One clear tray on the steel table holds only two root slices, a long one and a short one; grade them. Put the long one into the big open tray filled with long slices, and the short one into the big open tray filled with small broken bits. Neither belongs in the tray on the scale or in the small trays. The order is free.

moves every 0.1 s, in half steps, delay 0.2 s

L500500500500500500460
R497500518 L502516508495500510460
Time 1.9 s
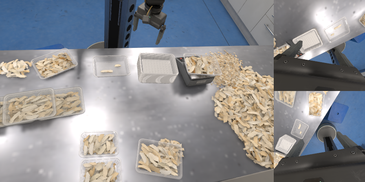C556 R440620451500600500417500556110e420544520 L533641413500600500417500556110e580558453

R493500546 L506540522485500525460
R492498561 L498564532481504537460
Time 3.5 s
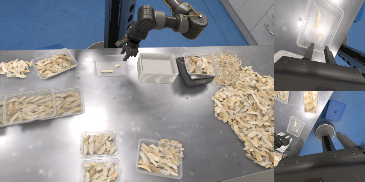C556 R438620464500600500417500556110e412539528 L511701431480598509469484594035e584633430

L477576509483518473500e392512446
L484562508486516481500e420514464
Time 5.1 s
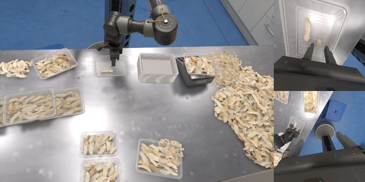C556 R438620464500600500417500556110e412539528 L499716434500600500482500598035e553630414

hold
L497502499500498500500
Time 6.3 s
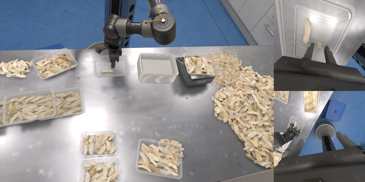C556 R438620464500600500417500556110e412539528 L498720434500600500478500597035e550628414

L500508500e495494499
L500500500e503504501
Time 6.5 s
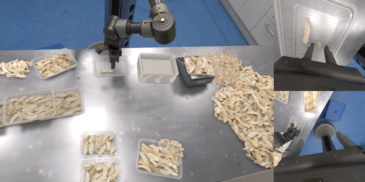C556 R438620464500600500417500556110e412539528 L498721434500600500478500597035e550627413

hold
hold
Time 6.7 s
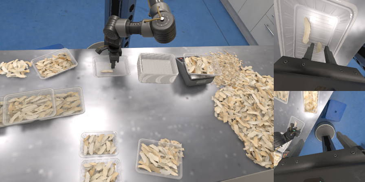C556 R438620464500600500417500556110e412538528 L498721434500600500478500597035e550627413

hold
hold
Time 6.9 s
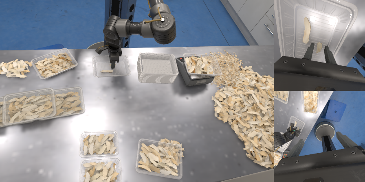C556 R438620464500600500417500556110e412539528 L498721434500600500478500597035e550628414

hold
hold
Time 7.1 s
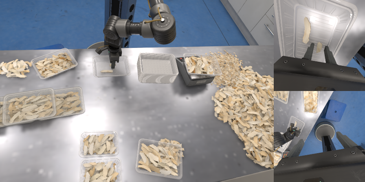C556 R438620464500600500417500556110e412539528 L498721434500600500478500597035e550628414

L500500500500500500481e495492499
hold
hold
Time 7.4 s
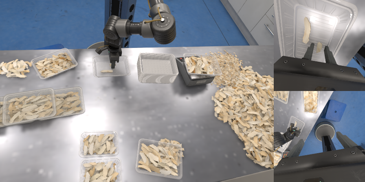C556 R438620464500600500417500556110e412539528 L498721434500600500478500597035e550627413

hold
L500496500
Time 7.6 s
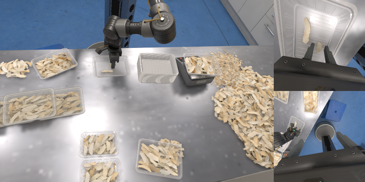C556 R438620464500600500417500556110e412539528 L498721434500600500478500597019e550627413

L500484500
L500468500e501468497
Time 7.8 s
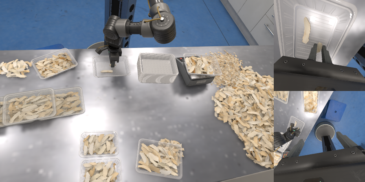C556 R438620464500600500417500556110e412539528 L498721434500600500478500597016e550627413

Re502500499 L500454500e495450496
L501448502e496450498
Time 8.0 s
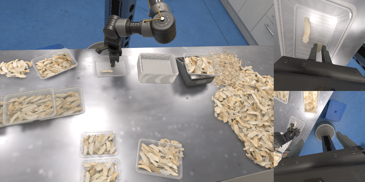C556 R438620464500600500417500556110e412539528 L499719434500600500478500597016e550624413

L501464502
L500484500
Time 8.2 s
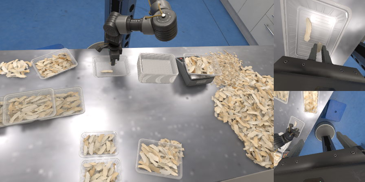C556 R438620464500600500417500556110e412539528 L499714433500600500478500597016e550619413

hold
hold
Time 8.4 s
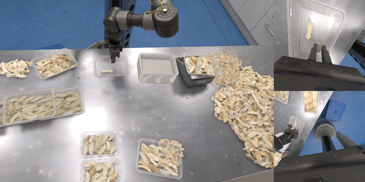C556 R438620464500600500417500556110e412539528 L499710434500600500478500597016e550618413

hold
L483476499e482474497
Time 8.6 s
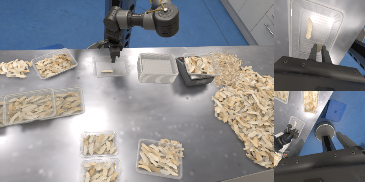C556 R438620464500600500417500556110e412539528 L499710434500600500478500597016e550617413

L463454497e457448495
L428450492e423446493
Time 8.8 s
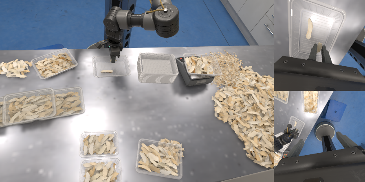C556 R438620464500600500417500556110e412539528 L499710434500600500478500597016e549616413

L399464488499502498500e399462491
L380478484500504500500e383478496
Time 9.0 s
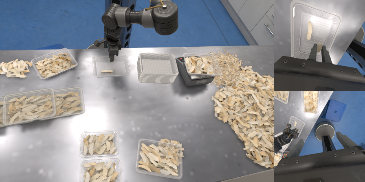C556 R438620464500600500417500556110e412539528 L494705433500600500478500597016e542610412

L375490482500504500500
L376498484500504500500
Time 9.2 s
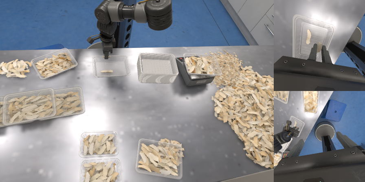C556 R438620464500600500417500556110e412538528 L483702432500600499478501598016e531607411

L376500484500506500500
L374502485500506500500
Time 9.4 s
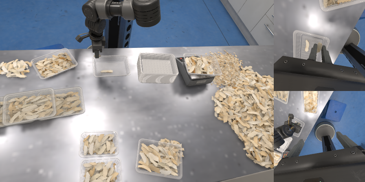C556 R438620464500600500417500556110e412538528 L470701430500600500480500598016e519607412

L374504485500506500500
L376512484e388508535
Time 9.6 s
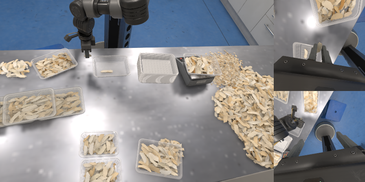C556 R438620464500600500417500556110e412538528 L458701428501600500482500598016e508608414

L383522484498504501500
L403534486
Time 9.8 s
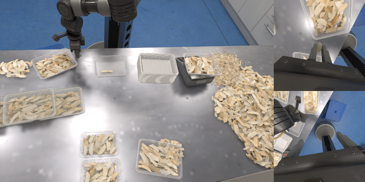C556 R438620464500600500417500556110e412538528 L445702427501600500484500599016e496609417

L426544489499502503500
L455550492
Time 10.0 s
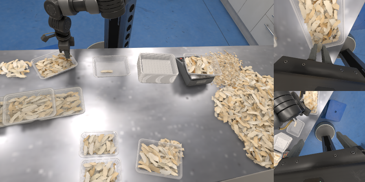C556 R438620464500600500417500556110e412539528 L433704425501600500485500599016e486611421

L478548495
L493530497
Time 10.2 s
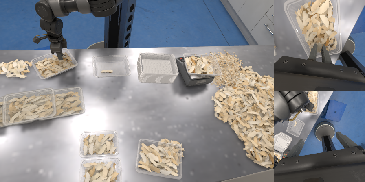C556 R438620464500600500417500556110e412539528 L426709424501600500485500599016e481615424

hold
hold
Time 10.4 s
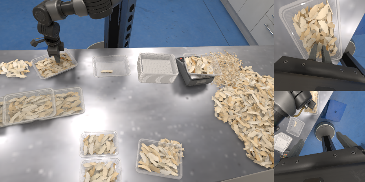C556 R438620464500600500417500556110e412539528 L425713424500600500485500599016e479618425

hold
L500500500500502500514
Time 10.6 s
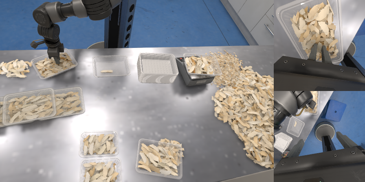C556 R438620464500600500417500556110e412539528 L425714424500600500485500599016e480618425

hold
hold
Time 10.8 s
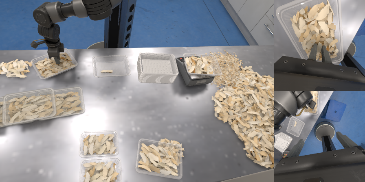C556 R438620464500600500417500556110e412539528 L425714424500600500485500599016e480618425

hold
hold
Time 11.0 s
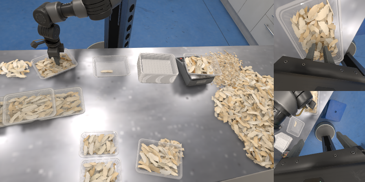C556 R438620464500600500417500556110e412539528 L425714424500600500486500599030e479618425

hold
hold
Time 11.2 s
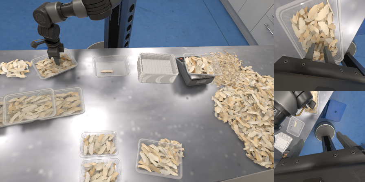C556 R438620464500600500417500556110e412539528 L425714424500600500486500599030e479618425

L517474497
L538450493500500500506
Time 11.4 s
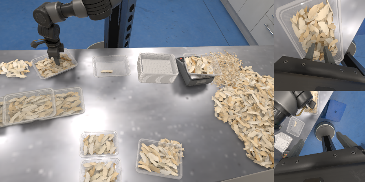C556 R438620464500600500417500556110e412539528 L425714424500600500486500599030e479618425

L573444489e574452464
L604456486e596460458
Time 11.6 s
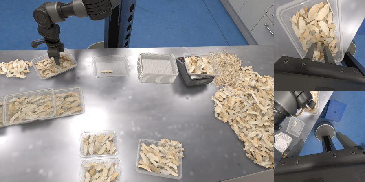C556 R438620464500600500417500556110e412539528 L426711423500600500486500599030e483615422

L625470483e618468456
L629482481e623478463
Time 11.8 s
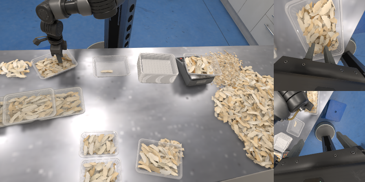C556 R438620464500600500417500556110e412539528 L434706422500600500486500599036e493610418

L632496483502502499500
L627496482
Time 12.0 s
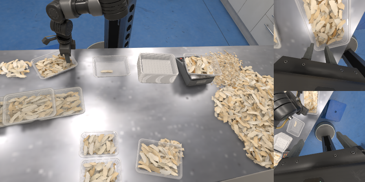C556 R438620464500600500417500556110e412539528 L447703420500600499486500599036e506608414

L627508482
L622524482499502498500
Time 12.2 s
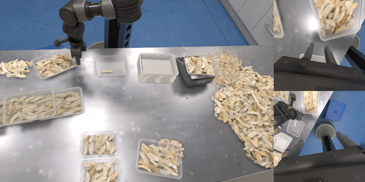C556 R438620464500600500417500556110e412539528 L460702419500600500487500599036e518607412

L599544486e590522497
L572560491e558530500
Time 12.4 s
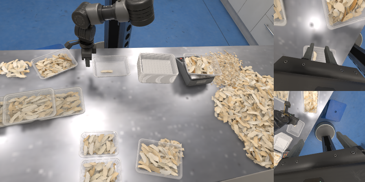C556 R438620464500600500417500556110e412539528 L473703417500600500487500599036e530609411

L541560494
L519550496
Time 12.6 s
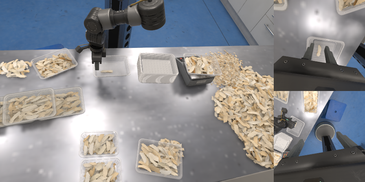C556 R438620464500600500417500556110e412539528 L482708415500600500488500599036e537612411

L504528500
L501512502
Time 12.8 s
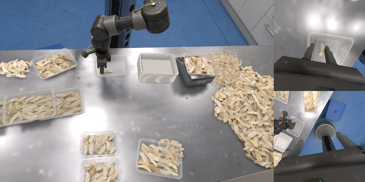C556 R438620464500600500417500556110e412539528 L486714415500600500488500599036e538615411

hold
hold
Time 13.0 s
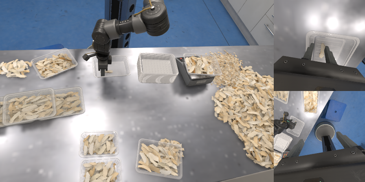C556 R438620464500600500417500556110e412539528 L486717415500600500488500599036e538616411

hold
hold
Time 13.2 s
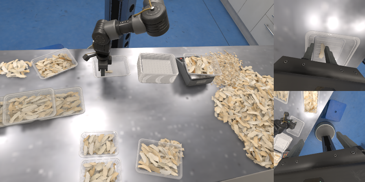C556 R438620464500600500417500556110e412539528 L486717415500600500488500599036e538616411

hold
hold
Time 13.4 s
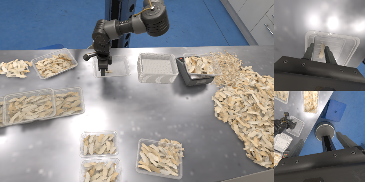C556 R438620464500600500417500556110e412539528 L486717415500600500488501599036e538616411

hold
hold
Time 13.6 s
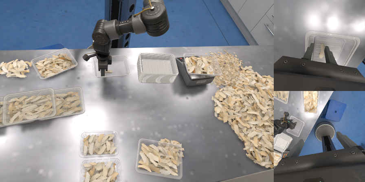C556 R438620464500600500417500556110e412539528 L486717415500600500488501599036e538616411

hold
hold
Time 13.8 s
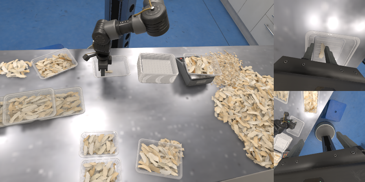C556 R438620464500600500417500556110e412539528 L486717415500600500488501599036e538616411

hold
L509494511500496500500
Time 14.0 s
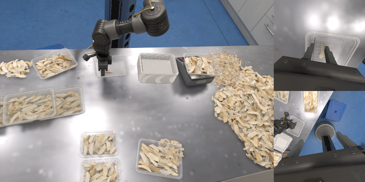C556 R438620464500600500417500556110e412539528 L486717415500600500488501599036e538616411

L518488522501492502500
L522494524501492502500
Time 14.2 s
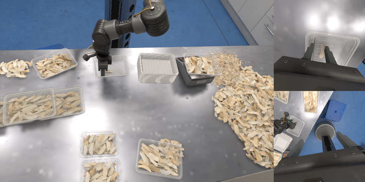C556 R438620464500600500417500556110e412539528 L486717415500600500488501599036e539616411

L520508521500492500500
L513520513
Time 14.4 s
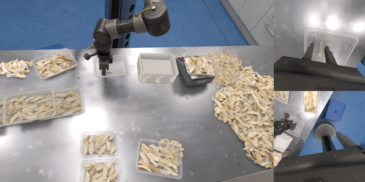C556 R438620464500600500417500556110e412539528 L489716418500600500485500599036e542616411

L505524504502498499500
L500520500
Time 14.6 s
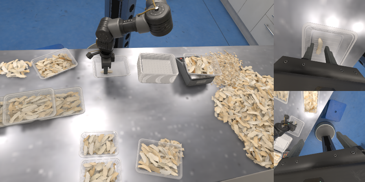C556 R438620464500600500417500556110e412539528 L490717420500600500482500598036e542617412

L500512500
hold
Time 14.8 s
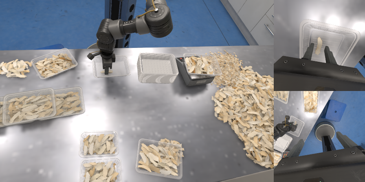C556 R438620464500600500417500556110e412539528 L491719420500600500482500598036e542619412

hold
L500500500500500500480
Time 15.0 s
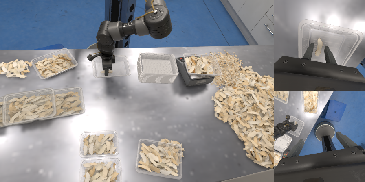C556 R438620464500600500417500556110e412539528 L491720420500600501482500598036e542619411

hold
hold
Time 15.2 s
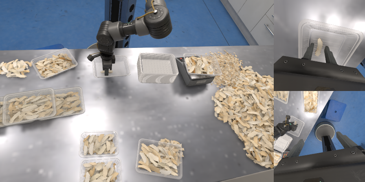C556 R438620464500600500417500556110e412539528 L491720420500600500482500598036e542619412

hold
L499496503
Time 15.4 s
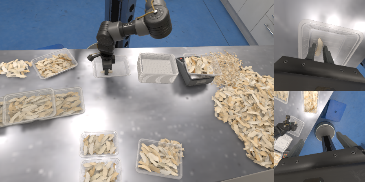C556 R438620464500600500417500556110e412539528 L491720419500600501482500598017e542619412

L499484503
L500468500500500500497
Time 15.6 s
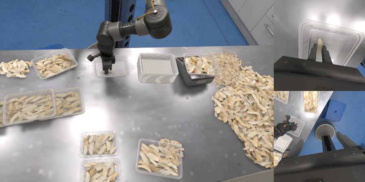C556 R438620464500600500417500556110e412539528 L491720420500600501482499598017e542619412

L500452500500500500496
L500448500500500500509e508462502
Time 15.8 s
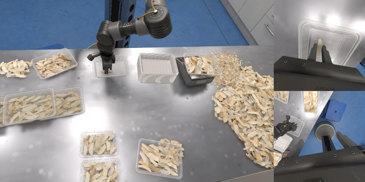C556 R438620464500600500417500556110e412539528 L491718420500600501482499598016e543618412

L500464500
hold
